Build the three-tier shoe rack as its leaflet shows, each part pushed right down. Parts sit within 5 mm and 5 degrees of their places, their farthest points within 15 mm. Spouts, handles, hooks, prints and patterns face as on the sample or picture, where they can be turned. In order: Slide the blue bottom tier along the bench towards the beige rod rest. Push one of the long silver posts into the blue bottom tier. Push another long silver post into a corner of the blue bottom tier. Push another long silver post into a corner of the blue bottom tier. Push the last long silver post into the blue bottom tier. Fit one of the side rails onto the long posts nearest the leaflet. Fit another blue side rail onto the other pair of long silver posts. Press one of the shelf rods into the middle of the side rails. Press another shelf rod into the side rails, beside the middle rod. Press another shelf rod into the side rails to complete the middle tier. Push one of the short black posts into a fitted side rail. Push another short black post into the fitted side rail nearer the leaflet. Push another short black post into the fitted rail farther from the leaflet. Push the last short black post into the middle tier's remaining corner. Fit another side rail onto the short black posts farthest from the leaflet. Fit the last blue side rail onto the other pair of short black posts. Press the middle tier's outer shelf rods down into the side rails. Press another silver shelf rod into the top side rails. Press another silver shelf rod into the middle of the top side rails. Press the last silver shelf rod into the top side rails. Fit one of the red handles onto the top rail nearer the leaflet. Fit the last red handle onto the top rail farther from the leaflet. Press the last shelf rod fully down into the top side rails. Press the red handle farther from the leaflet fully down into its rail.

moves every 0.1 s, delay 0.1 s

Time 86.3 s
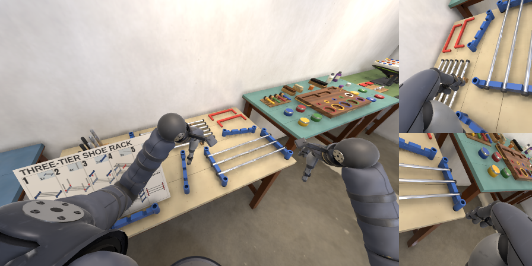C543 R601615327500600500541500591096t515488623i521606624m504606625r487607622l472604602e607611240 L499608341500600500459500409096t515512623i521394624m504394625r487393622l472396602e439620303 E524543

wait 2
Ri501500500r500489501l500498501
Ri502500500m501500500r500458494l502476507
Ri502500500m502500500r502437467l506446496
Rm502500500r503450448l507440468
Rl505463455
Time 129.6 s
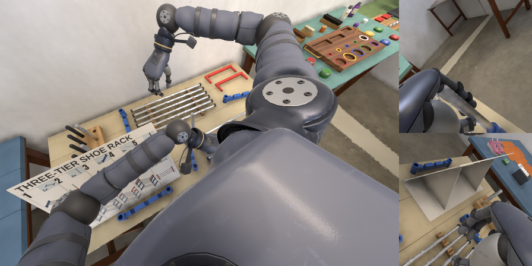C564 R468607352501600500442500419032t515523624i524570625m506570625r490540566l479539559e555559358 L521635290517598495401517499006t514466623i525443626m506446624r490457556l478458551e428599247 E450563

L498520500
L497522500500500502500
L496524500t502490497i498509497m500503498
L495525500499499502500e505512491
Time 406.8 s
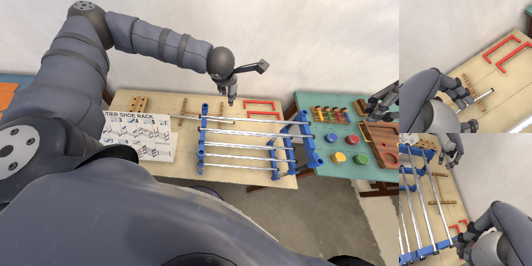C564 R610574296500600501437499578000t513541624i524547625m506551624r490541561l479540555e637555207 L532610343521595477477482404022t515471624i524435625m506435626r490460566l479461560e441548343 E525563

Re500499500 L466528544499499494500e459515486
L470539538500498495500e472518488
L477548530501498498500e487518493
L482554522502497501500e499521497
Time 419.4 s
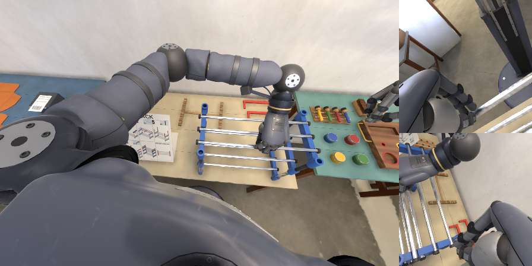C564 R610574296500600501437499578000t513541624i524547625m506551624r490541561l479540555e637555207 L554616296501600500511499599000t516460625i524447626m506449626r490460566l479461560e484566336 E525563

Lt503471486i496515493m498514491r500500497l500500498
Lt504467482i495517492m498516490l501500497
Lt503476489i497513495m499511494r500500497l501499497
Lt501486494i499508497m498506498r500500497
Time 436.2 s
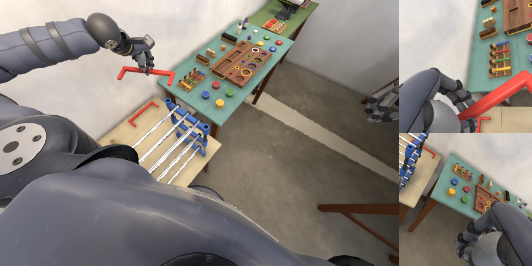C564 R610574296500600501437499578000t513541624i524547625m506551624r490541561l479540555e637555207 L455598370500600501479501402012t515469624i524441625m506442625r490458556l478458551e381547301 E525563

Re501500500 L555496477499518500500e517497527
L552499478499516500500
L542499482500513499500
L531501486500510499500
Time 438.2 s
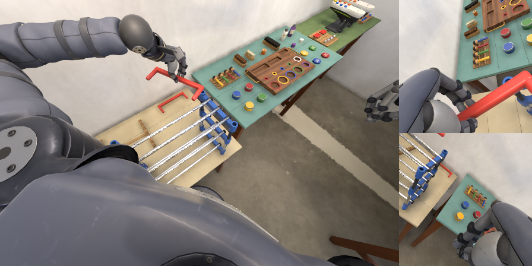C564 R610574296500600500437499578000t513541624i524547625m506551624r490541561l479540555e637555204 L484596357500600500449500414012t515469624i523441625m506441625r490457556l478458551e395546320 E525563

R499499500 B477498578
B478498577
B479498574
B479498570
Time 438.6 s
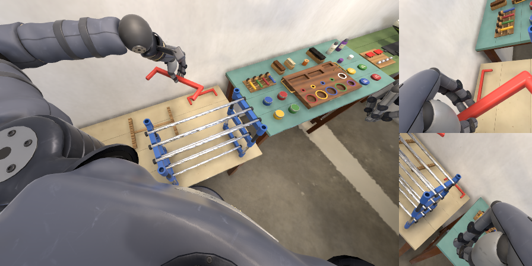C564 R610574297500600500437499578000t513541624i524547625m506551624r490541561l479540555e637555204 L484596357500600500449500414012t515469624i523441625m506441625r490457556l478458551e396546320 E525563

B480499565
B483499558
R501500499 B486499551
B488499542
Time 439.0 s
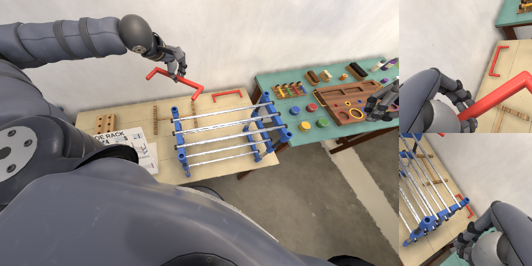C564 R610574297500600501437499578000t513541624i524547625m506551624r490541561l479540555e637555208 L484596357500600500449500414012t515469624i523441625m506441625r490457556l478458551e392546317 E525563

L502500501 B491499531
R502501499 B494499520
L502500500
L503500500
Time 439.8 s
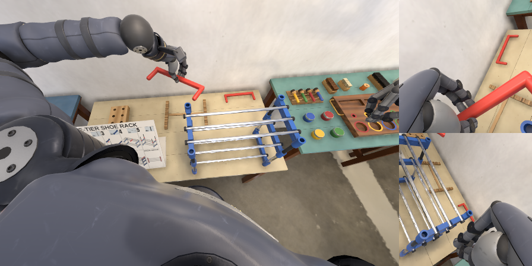C564 R610574296500600501437499578000t513541624i524547625m506551624r490541561l479540555e637555207 L484596357500600500449500414012t515469624i523441625m506441625r490457556l478458551e392546317 E525563

hold
hold
hold
R488504500503499503500 L501497499498506502500 B500500500
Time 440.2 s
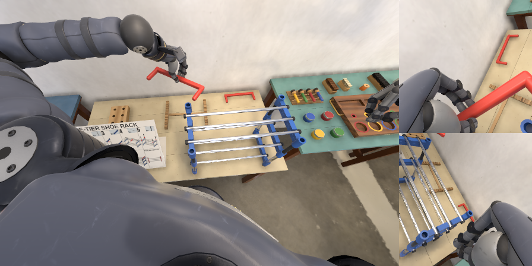C564 R610574296500600501437499578000t513541624i524547625m506551624r490541561l479540555e637555207 L484596357500600500449500414012t515469624i523441625m506441625r490457556l478458551e392546317 E525563

R473508500507499507500 L501494496496513504500
R461512500511498510500 L502492493493520505500
R454515500513498512500 L503493491492524505500
R450518500514498514500 L504496491491526503500
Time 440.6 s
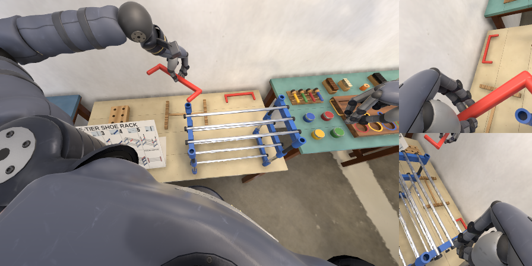C564 R597578297489599512436483575000t513541624i524547625m506551624r490541561l479540555e636557202 L485594355493600493432491427012t515469624i523441625m506441625r490457556l478458551e393545318 E525563

R448519501514497514500 L503499492491526501500
R447519501515497514500 L502500491491526498500
R447518501515497515500 L502500489490527496500
R447518501515497515500 L502500488490526494500
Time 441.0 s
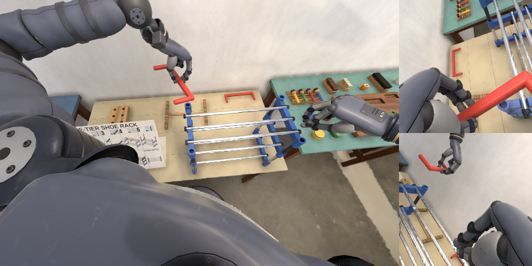C564 R574586298469589532440455566000t513541624i524547625m506551624r490541561l479540555e635560196 L485593350489598484409483461012t515469624i523441625m506441625r490457556l478458551e395545319 E525563

R447519502515498514500e495528510 L503500488490525492500
R447520502514498514500e492538513 L502501488490524489500
R447519502514497514500e483554514 L502501489490523486500
R449518501514497514500e470569508 L501501489490521484500
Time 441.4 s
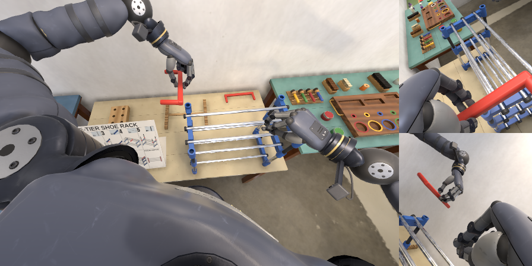C564 R550593300450572548450430551000t513541624i524547625m506551624r490541561l479540555e632572199 L487593344494596472400493499012t515469624i523441625m506441625r490457556l478458551e397547321 E525563

R453517501513498512500 L501500488491520482500
R462514501511499510500 L500501487491517479500
R472510501508499507500 L500501488491515477500e501509500
R485506500504499504500 L500501488491512476500e500509499
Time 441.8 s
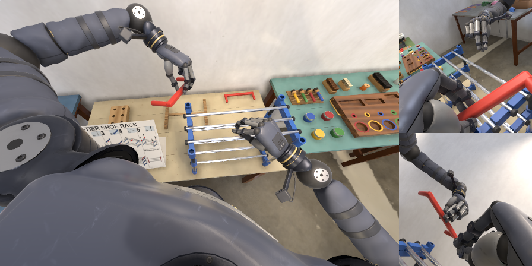C564 R530599301437551558462414535000t513541624i524547625m506551624r490541561l479540555e611606200 L488594338514589457408528528012t515469624i523441625m506441625r490457556l478458551e398553322 E525563

L501502488491509476500e499510498
R501501500500500500500 L500502489492505476500
L501502490494503477500
L500502491495501479500e496524491
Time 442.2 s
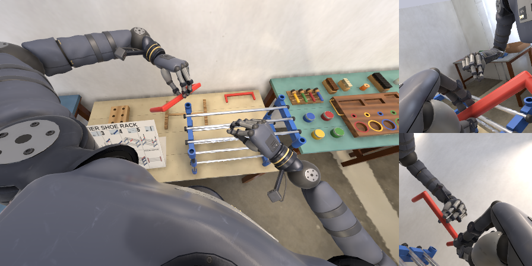C564 R528600301436550558463413534000t513541624i524547625m506551624r490541561l479540555e609608199 L489594333536576446425558530012t515469624i523441625m506441625r490457556l478458551e397556321 E525563

L500502491496499483500e496532488
L499502492496498486500e496534485
L500501493496498487500e498534484
L501502493497496486500e498536480
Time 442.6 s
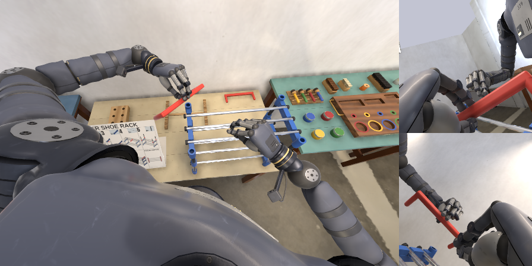C564 R528600301436550558463413534000t513541624i524547625m506551624r490541561l479540555e609608199 L490594329556559442443579525012t515469624i523441625m506441625r490457556l478458551e395572314 E525563

L500502492497494484500e497538474
L499502490496492483500e499540470
L500503489496489482500e500542463
L500503487497486480500e503546453
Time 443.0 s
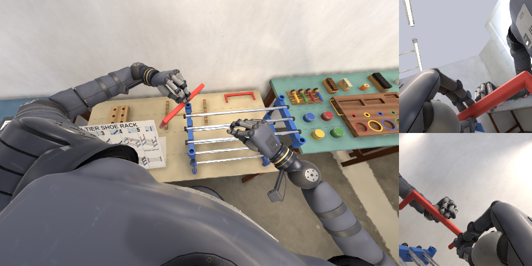C564 R528600301436550558463413534000t513541624i524547625m506551624r490541561l479540555e609608199 L490594326573542446460590516012t515469624i523441625m506441625r490457556l478458551e394584305 E525563

L500503485497482480500e505545444
L500503485497479482500e510543436
L501502486498477484500e520543430
L501502487499475486500e532541425
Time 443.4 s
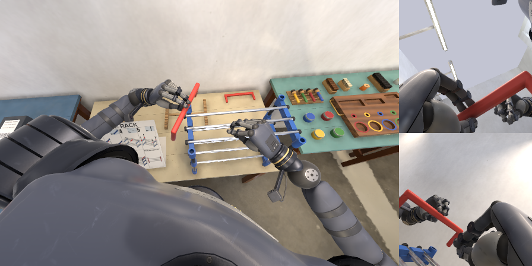C564 R528600301436550558463413534000t513541624i524547625m506551624r490541561l479540555e609608199 L491594321594517469484599504012t515469624i523441625m506441625r490457556l478458551e396603282 E525563

L501503489499475489500e540534425
L501503490499475491500e546525429
L502507491500481494500e543516445
L503515490500491498500e533509465
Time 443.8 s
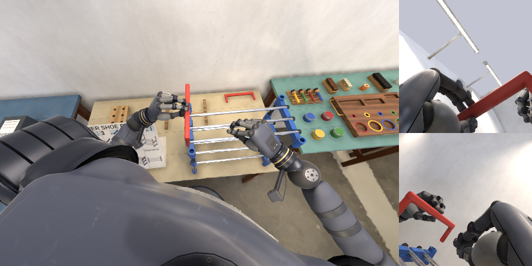C564 R528600301436550558463413534000t513541624i524547625m506551624r490541561l479540555e609608200 L491595318600501506499600500012t515469624i523441625m506441625r490457556l478458551e412618250 E525563

L502514493500498499500e520505483
L500507497
hold
L500500500
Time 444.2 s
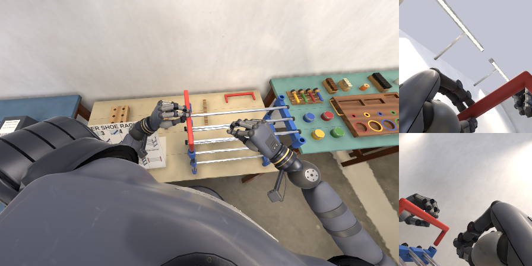C564 R528600301436550558463413534000t513541624i524547625m506551624r490541561l479540555e609608199 L492600315599500510500600500012t515469624i523441625m506441625r490457556l478458551e422620240 E525563

hold
L501501500
L500503500500501499500
L500503500500502498500
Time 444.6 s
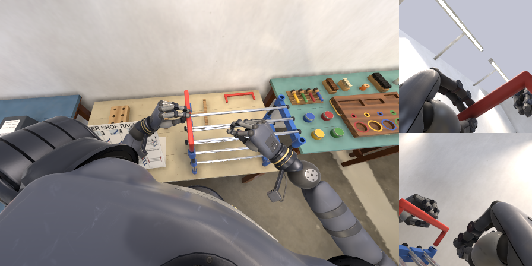C564 R528600301436550558463413534000t513541624i524547625m506551624r490541561l479540555e609608199 L492600316600500510500600500012t515469624i523441625m506441625r490457556l478458551e422621240 E525563

hold
hold
hold
L500502499
L499503499500499499500
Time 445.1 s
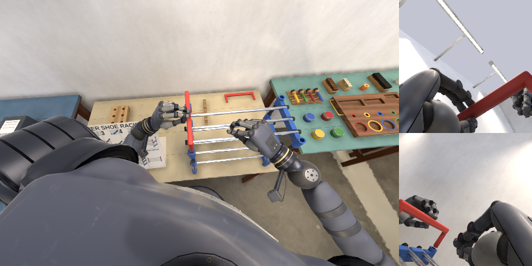C564 R528600301436550558463413534000t513541624i524547625m506551624r490541561l479540555e609608199 L492601316600498508502600500012t515469624i523441625m506441625r490457556l478458551e422621241 E525563

hold
L500501500
L500502500
L500503500
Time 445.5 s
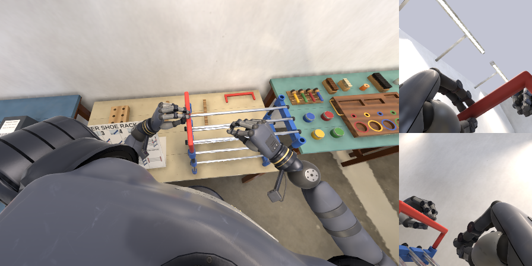C564 R528600301436550558463413534000t513541624i524547625m506551624r490541561l479540555e609608199 L492601315600497509503600500012t515469624i523441625m506441625r490457556l478458551e423621240 E525563

L500504500
L500505500
hold
hold
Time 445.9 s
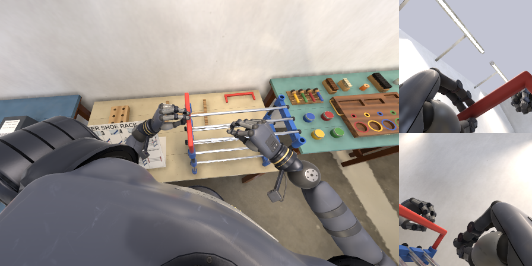C564 R528600301436550558463413534000t513541624i524547625m506551624r490541561l479540555e609608199 L492603315600497509503600500012t515469624i523441625m506441625r490457556l478458551e424621240 E525563

hold
L500504500t504463482i497519492m499519490
L500508500t505457476i496523489m499522487
L501512500i495524488m497524486
L501512500500500501500
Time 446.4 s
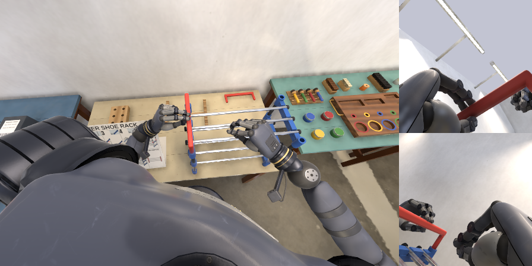C564 R528600301436550558463413534000t513541624i524547625m506551624r490541561l479540555e609608199 L492605316600497509503600500012t516467624i525441625m509441625r490457556l478458551e424622241 E525563

L501513501500500502500t505458476m497524486
L502516501499500503500
L502515501t506460476
L500510501499500503500
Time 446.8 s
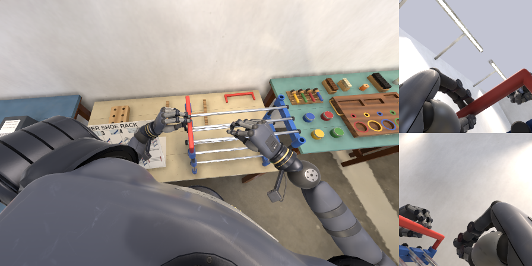C564 R528600301436550558463413534000t513541624i524547625m506551624r490541561l479540555e609608200 L492609316600498509502600500011t515463622i524437626m507437626r490457556l478458551e425622242 E525563

hold
hold
L499504500499500501500
L499499500500500500500
L497498500e495499500
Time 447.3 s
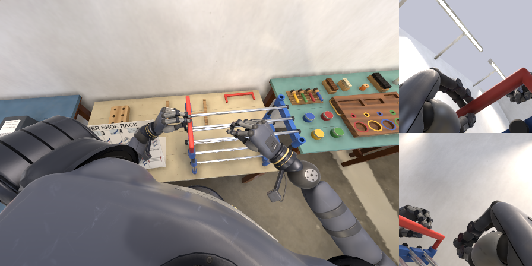C564 R528600301436550558463413534000t513541624i524547625m506551624r490541561l479540555e609608200 L492609316600498509502600500011t515462622i524436626m507436626r490457556l478458551e425622241 E525563

L496497501500500500500e494498501
Lt506460475i495526488m497525486
hold
Li495524489m497523487
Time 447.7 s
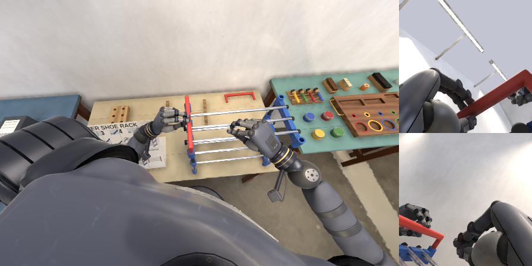C564 R528600301436550558463413534000t513541624i524547625m506551624r490541561l479540555e609608200 L491608316600497509503600500011t515465623i525439626m507439626r490457556l478458551e424622241 E525563

hold
hold
hold
Lt503476490i500513496m498512495
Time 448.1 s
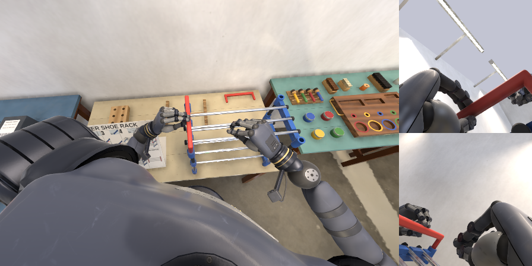C564 R528600301436550558463413534000t513541624i524547625m506551624r490541561l479540555e609608200 L491608316600497509503600500012t515466623i520439625m507439626r490457556l478458551e424622241 E525563

Lt501500500i501500500m501500500
Lt500501500i501498500m501499500
Lt500502500i500497500m501497500
Lt500502500i499496500m500497500
Lt500507500i500492500m500493500r500501502l500501501
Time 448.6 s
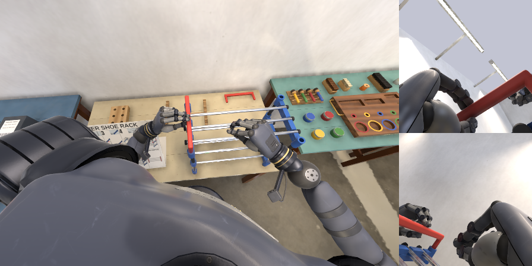C564 R528600301436550558463413534000t513541624i524547625m506551624r490541561l479540555e609608199 L491608316600497509503600500018t515469624i521436626m508436626r490457556l478458551e424622241 E525563

Lt500510500i501492500m499491499r500500504l501503503
Lr500501504l500501504
Lt500504501i502497500r500502506l500501503
Lm499499500r500502505l500499504
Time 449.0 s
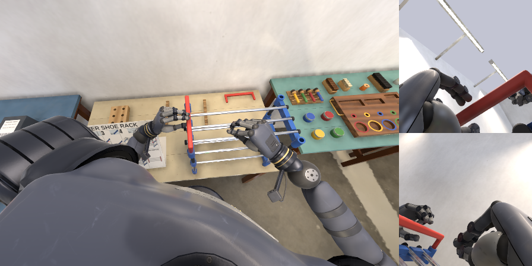C564 R528600301436550558463413534000t513541624i524547625m506551624r490541561l479540555e609608199 L491608316600497509503600500036t515479624i522428626m507427625r490459561l478460555e424622241 E525563

Lr500501504l501501504
Ll501501504
L492500499r500500502
L478500498
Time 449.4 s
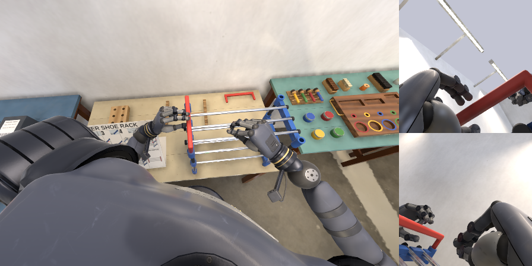C564 R528600301436550558463413534000t513541624i524547625m506551624r490541561l479540555e609608199 L490608316600497509503600500037t515479625i523428626m506427625r490460565l479461559e423621241 E525563

L469500497e490494494
L466497497500500501500e495496493
L472487501500501506500e497497496
L484472509499501513500e488496504
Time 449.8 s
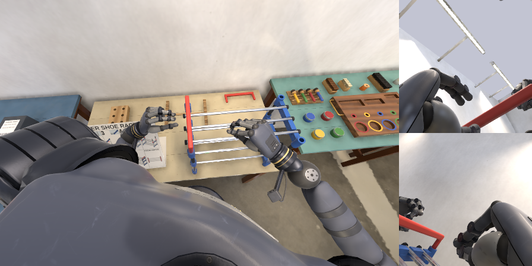C564 R528600301436550558463413534000t513541624i524547625m506551624r490541561l479540555e609608200 L477605315600501509499600500037t515479625i523428626m506427625r490460566l479461559e420619238 E525563

L489469525499502519500e471492523
L486481542499502522500e459488546
L481493555499501523500e458482559
L480497560499501523500e461476563
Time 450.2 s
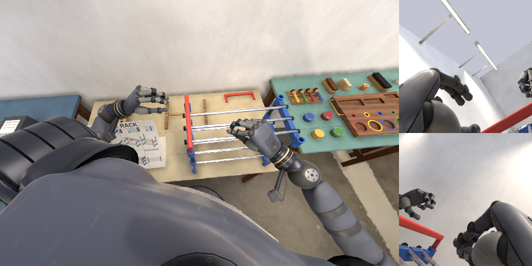C564 R528600301436550558463413534000t513541624i524547625m506551624r490541561l479540555e609608200 L471598328596529506471596500037t515479625i523428626m506427625r490460566l479461559e409616249 E525563

L481497559499501524500e466469565
L482497557499501524500e471463564
L484501553499501525500e477459559
L487509547499502526500e484458552
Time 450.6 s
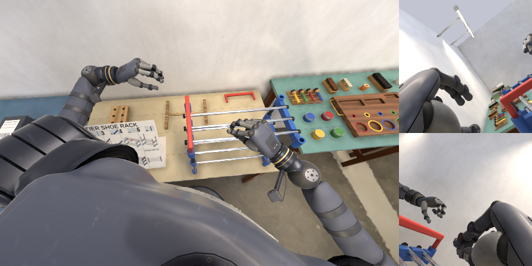C564 R528600301436550558463413534000t513541624i524547625m506551624r490541561l479540555e609608199 L463598354580560503440580499037t515479625i523428626m506427625r490460566l479461559e395603277 E525563

L489522538499502526500e491464542
L491536529499501524500e499476531
L495541519499501520500e503487521
L499535509500501515500
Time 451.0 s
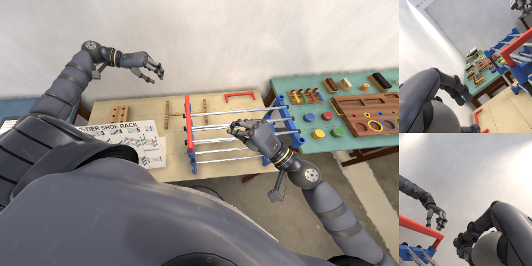C564 R528600301436550558463413534000t513541624i524547625m506551624r490541561l479540555e609608199 L457612369550587499413550500037t515479625i523428626m506427625r490460566l479461559e392587298 E525563

L500524502500500510500
L500510500
hold
hold
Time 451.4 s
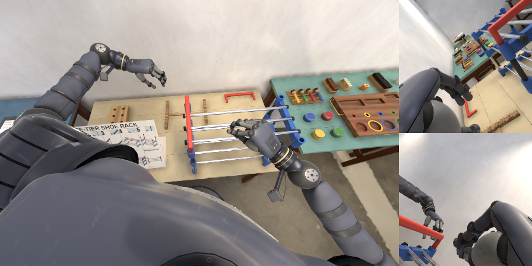C564 R528600301436550558463413534000t513541624i524547625m506551624r490541561l479540555e609608200 L457619370542591499409542500037t515479625i523428626m506427625r490460566l479461559e392587300 E525563

hold
B500500496
B500500486
B500500477
L502500499 B500500479
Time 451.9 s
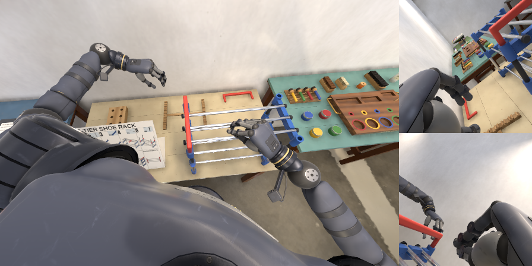C564 R529600301436550558463413534000t513541624i524547625m506551624r490541561l479540555e610608201 L457619370542591499409542500037t515479625i523428626m506427625r490460566l479461559e392587299 E525563

L501500499 B501500488
B503500490
B506500481
L500501501 B510500467
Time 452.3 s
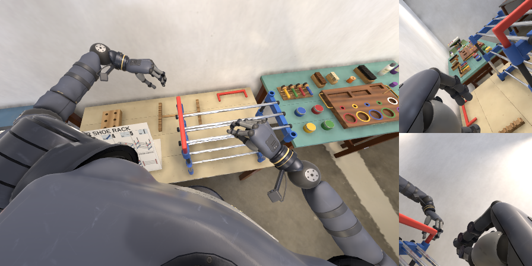C564 R529600301436550558463413534000t513541624i524547625m506551624r490541561l479540555e609608200 L457619370542591499409542500037t515479625i523428626m506427625r490460566l479461559e392587299 E525563

L503500502 B513499455
R504501501 B516499445
B519499438
L501500500 B521499432
